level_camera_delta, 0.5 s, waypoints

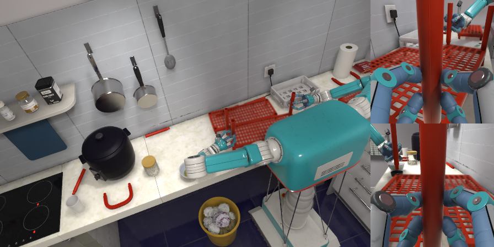R 485 1136 1211, -99 -4 -13, -13 69 71, 25, tips 0 -19 122, 20 0 123, 0 20 122, -19 0 122. L 85 1135 997, 79 1 61, 45 -70 -56, 24, tips 0 18 122, 20 0 122, 0 -20 122, -19 0 122. Base. Camera 1297, -12 70 71, 99 17 0

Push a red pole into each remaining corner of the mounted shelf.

R501524501499501499485t501528481i461500469m500463471r536500472 L500500501500500500485t501473483i462501470m503537472r536501471 B500500500
